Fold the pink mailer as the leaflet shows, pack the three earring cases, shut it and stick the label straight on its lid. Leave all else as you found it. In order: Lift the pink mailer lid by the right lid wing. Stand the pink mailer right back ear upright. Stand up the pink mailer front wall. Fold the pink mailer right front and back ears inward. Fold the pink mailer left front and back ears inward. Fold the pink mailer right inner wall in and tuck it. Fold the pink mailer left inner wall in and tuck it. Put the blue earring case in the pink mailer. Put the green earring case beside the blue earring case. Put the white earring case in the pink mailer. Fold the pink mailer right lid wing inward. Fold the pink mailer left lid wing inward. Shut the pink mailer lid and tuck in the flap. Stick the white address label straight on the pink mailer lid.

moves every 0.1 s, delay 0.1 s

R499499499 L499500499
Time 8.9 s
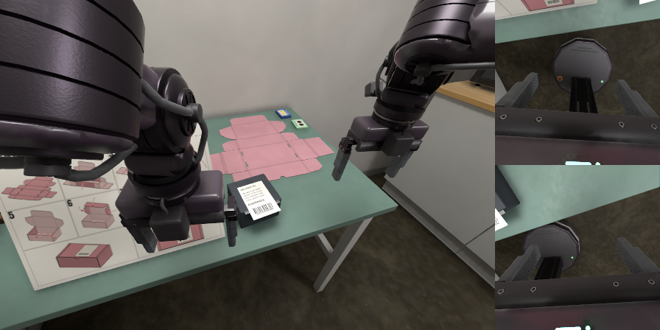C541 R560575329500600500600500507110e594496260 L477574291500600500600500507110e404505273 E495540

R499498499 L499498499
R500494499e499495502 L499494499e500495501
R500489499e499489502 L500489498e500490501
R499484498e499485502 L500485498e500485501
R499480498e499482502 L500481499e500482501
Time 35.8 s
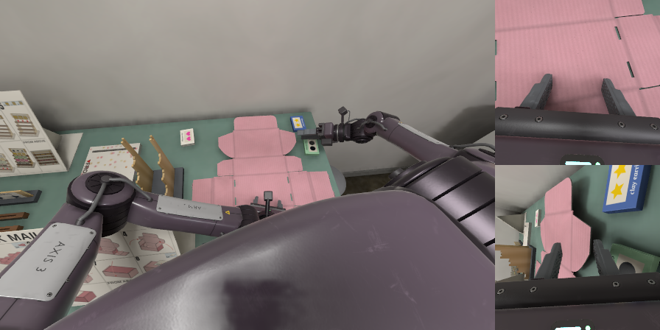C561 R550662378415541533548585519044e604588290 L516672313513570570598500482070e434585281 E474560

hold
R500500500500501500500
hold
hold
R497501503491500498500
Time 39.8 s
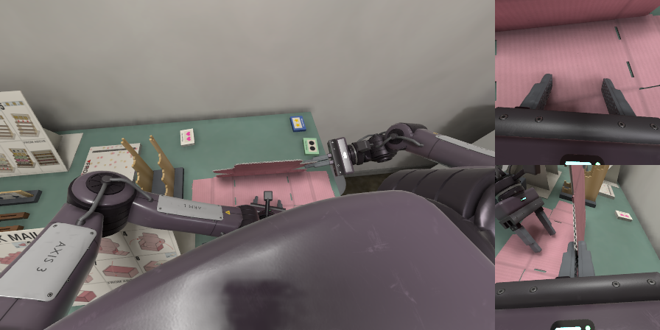C561 R543641328406534493477456587002e618569271 L516672314512570570598500482070e434585281 E474560

R501520474516490494500e499506488
R501514486508496496500e499506490
R500508494503499498500
hold
hold
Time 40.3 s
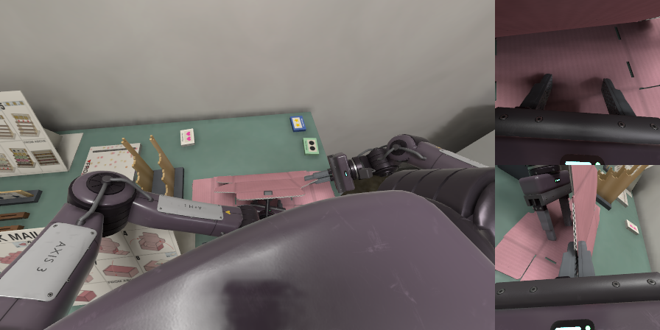C561 R544646320408539492469441574002e618571265 L516672314512570570598500482070e434585281 E474560

hold
hold
hold
hold
hold
hold
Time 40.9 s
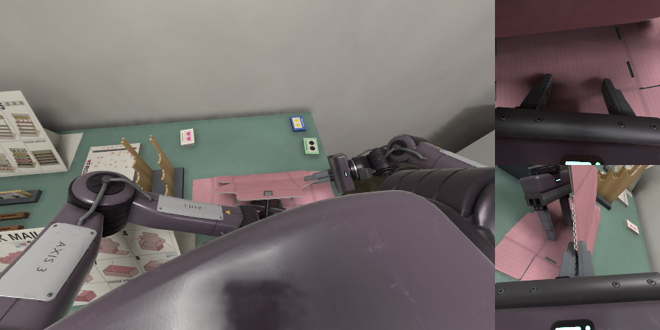C561 R544646320408539492468441575002e618571265 L516672314512570570598500482070e434585281 E474560

R499494513486503499500e496512510
R498485527476507501500e493519519
R497484534474510502500e493515521
R497487535474512501500
R497492536474512500500
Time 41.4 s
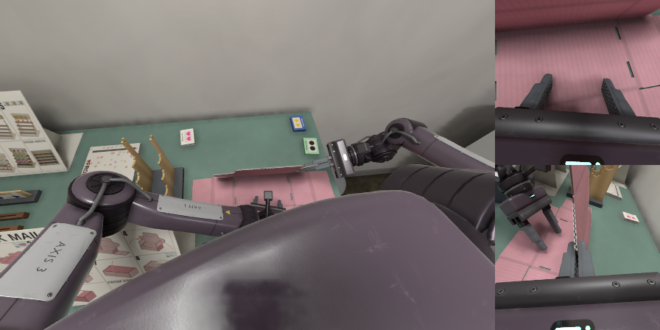C561 R543639333406532491481472594002e615577273 L516672314512570570598500482070e434585281 E474560

R497495535474511499500
R496499533475508498500
R496502531476504497530
R497503526480503499500
R497503519485502501500
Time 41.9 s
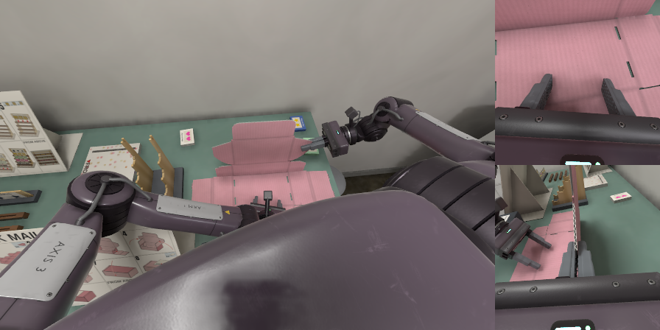C561 R542638349405529488492517598002e610577291 L516672313512570570598500482070e434585280 E474560

R498502512489502503500
R499501510492502504500
R501501510492502504500e490496520
R504501512492502503494e490491520
R518502511493504501500e495490512
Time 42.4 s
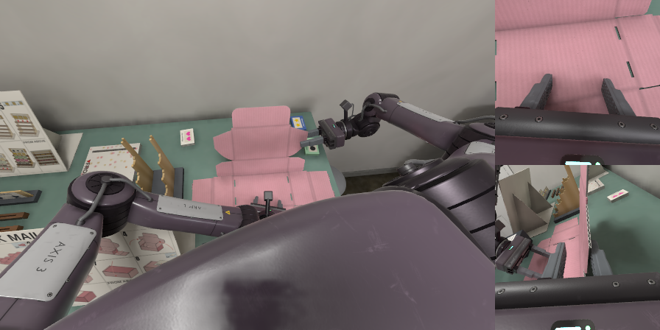C561 R542640356403520486493534594032e604575303 L516672313512570570598500482070e434585280 E474560

R533504508494507497468e502491503
R529507504495509495500e505499493
R514509500497508495500e505509486
R506510498497508494500e507515479
R504510499497508494500
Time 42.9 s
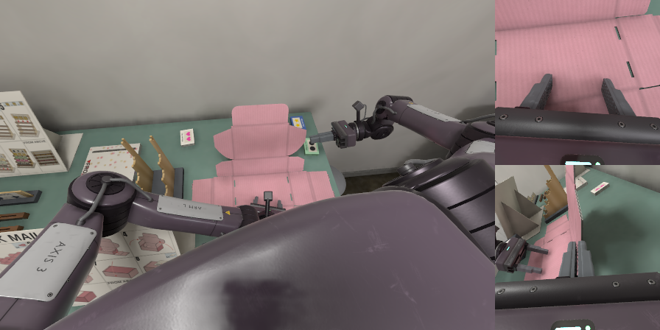C561 R553644358404527498510542590000e607577298 L516672313513570570598500482070e434585280 E474560

R505511499496509494500
R504515500495511492500e505516471
R504520500495514489500e505518464
R503524502494517488500
R500528504493518487500
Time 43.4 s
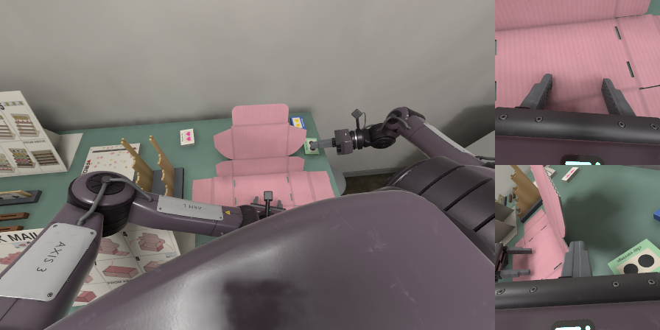C561 R556654358412544516538547580000e609587280 L516672313512570570598500482070e434585281 E474560

R497531505492519487500
R495531505492519487500
R496521503495513491500
R499508501498506496500
hold
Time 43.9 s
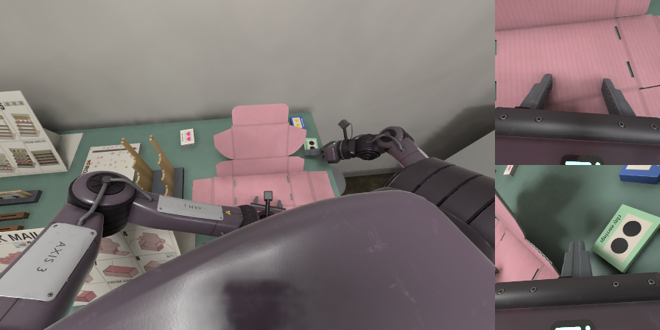C561 R554667360428562532566545560000e605595269 L516672314512570570598500482070e434585281 E474560

hold
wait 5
R483506496
R470510491
R480503480501502500500
R497495468500503499500
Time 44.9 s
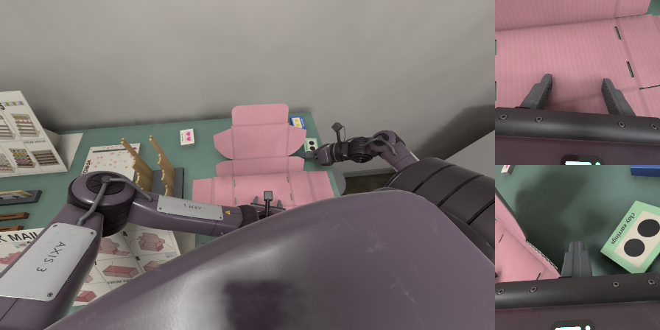C561 R547669357428562532566545560000e603598264 L516672313513570570598500482070e434585280 E474560

R501492463499505498500
R497492464498506497500
R488494469497508495500
R479496474496509493500
R472499483495509492500
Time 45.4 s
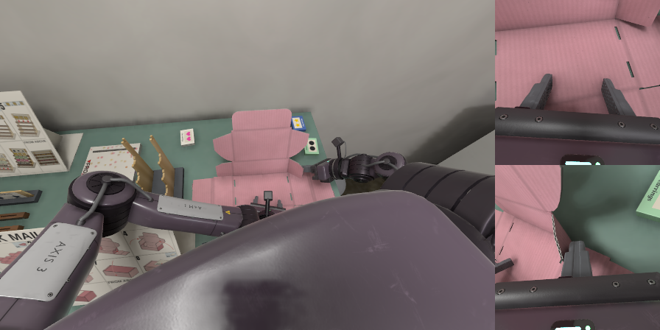C561 R543665340437568538576542550000e601596242 L516672314513570570598500482070e434585281 E474560

R468501492495509493500
R468504502495508494500
R472507508496507495500
R479509513498504497500
R485510514499502498500
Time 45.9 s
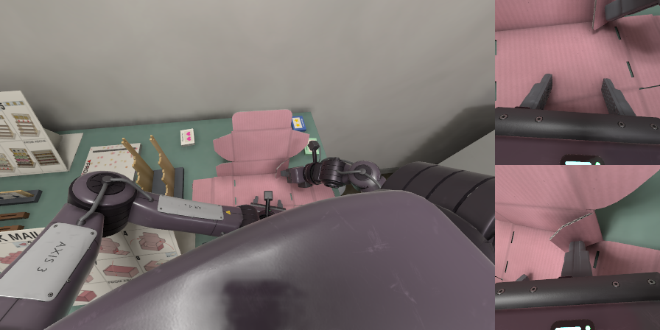C561 R528668339452578541587536534000e594604245 L516672314512570570598500482070e434585281 E474560

R492506509499501499500
R497499501 L499509499497501501496
R504481490 L499496503492505502500
R511463480 L500481508487510503490
R515458475500498499500 L500475513487515504500
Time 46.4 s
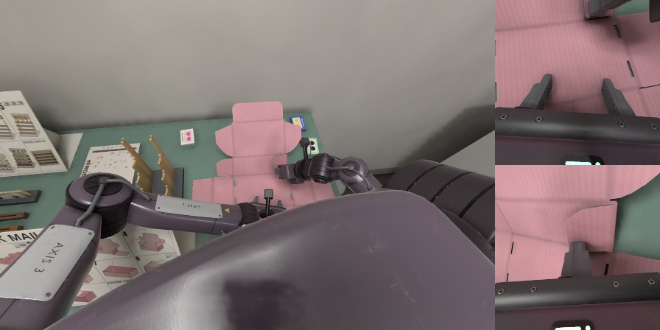C561 R526664338454579540588535532000e595602242 L515670314514576563597501477070e429586278 E474560

R516462472500495497500 L498481512488518505493e491485505
R512477472500489494500 L498489512490520505500
R508492474499482490500 L498495512492522505496
R504501477498479487500 L497500512494523505500
R501504478498479487500 L497502511496523504496
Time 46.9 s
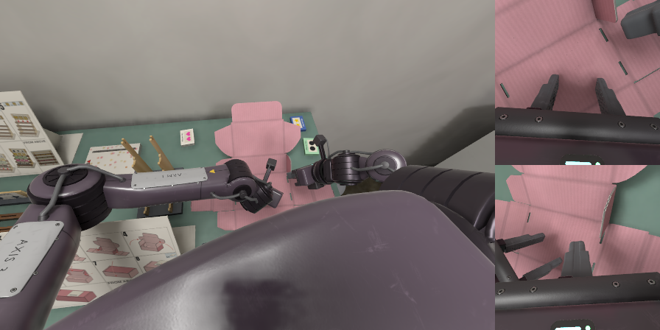C561 R533651325457585530583525549000e605590243 L515663322525588540582502443052e426577282 E474560

R500505479498479487500 L497503510496524503500
R499506478499479487500 L497503509497524503496e506485507
R500507478499479488500 L496503509497523503500e511485508
R500507478498479488500 L496503509497523503496
R499507477498480487500e508487547 L496503509497523503500
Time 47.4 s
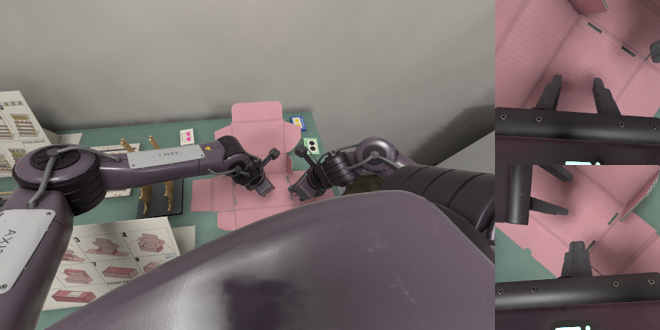C561 R533654313470595513561509579000e611585259 L513665328533592520548502412040e429569285 E474560

R497509475498480487500e506482557 L496503508498522503500
R495512471498480488500e496494551 L497501505499513502500
R493514469498481488500
R492511473499485491500 L499499498500500500500
R492507479499489494500e484520515
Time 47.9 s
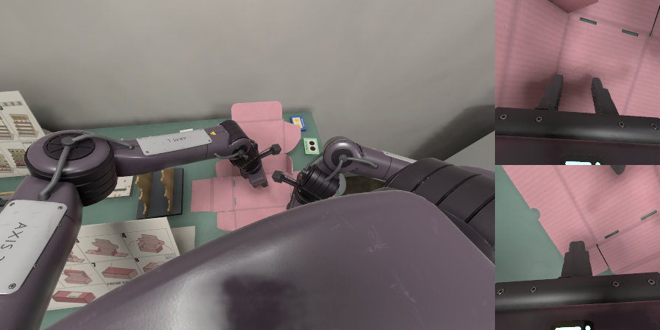C561 R530661298491600502529501596000e607588280 L512666330533594508524500403040e434566286 E474560

R493506482499491496500e486505525
R494507485499492496500e486498535
R495507486499493495500e483496539
R497504489499494496500e486496530 L499500499
R499501494500497498500e494497513
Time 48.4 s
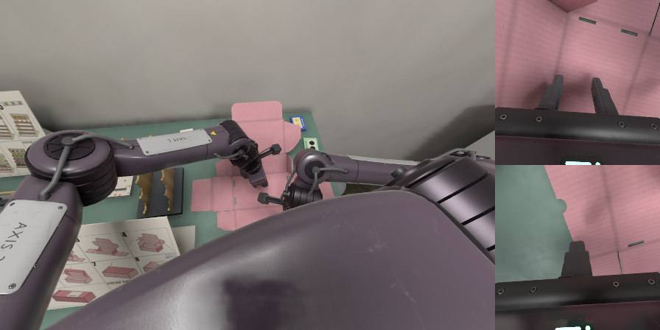C561 R528665291500600500513500599000e600588297 L512666331533594508524500403040e434566287 E474560

hold
hold
hold
hold
hold
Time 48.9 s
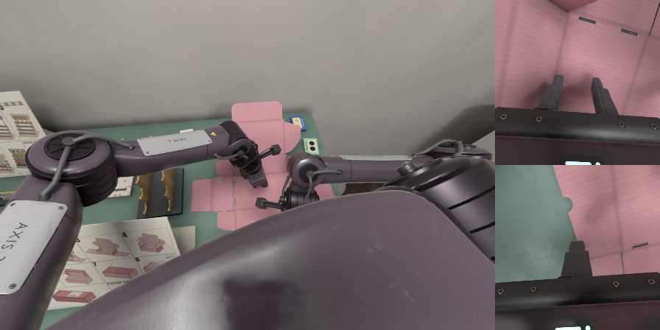C561 R528665290500600500512500599000e599588298 L512666331533594509524500403040e434566287 E474560

L499501499
hold
R499499499
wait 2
R499500499
R498500499e499498504 L499499499 B500500499
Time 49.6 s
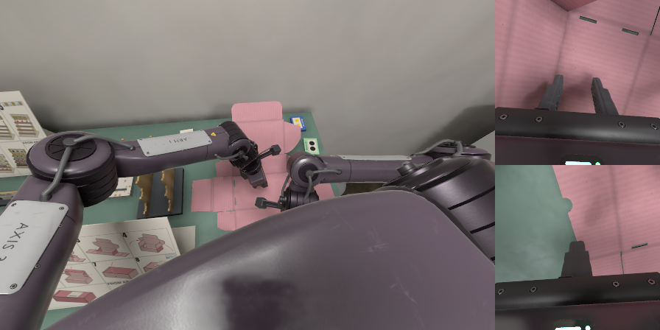C561 R528665290500600500512500599000e599589298 L512667331533594509524500403040e434567287 E474560

R498499499e498498506 L497499499 B500500498
R498499500500499500500e497498506 L496499500500499500500 B499500496
R496499500e496499506 L495499500 B499500494
R496500500500499500500e495499508 L493499499500499500500 B499500493
R495500501500498500500e493498510 L492499499500498500500 B499499491
